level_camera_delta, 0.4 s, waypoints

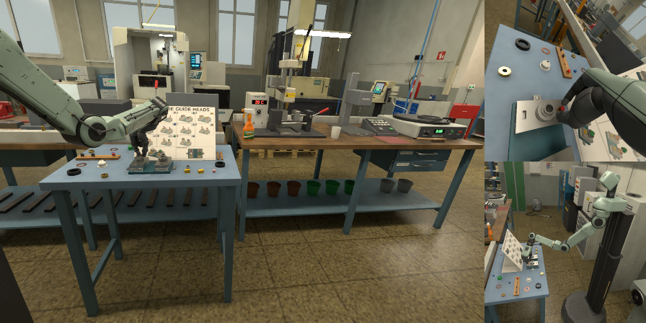R -474 390 1049, 0 100 0, -88 0 47, 6, tips 19 37 149, 21 74 150, 8 52 89, -13 48 79. Base. Camera 1320, 2 37 93, 100 -5 0

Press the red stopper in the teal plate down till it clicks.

R500507500500502500499t500503500i499501500m500500500r500499500 B500500500
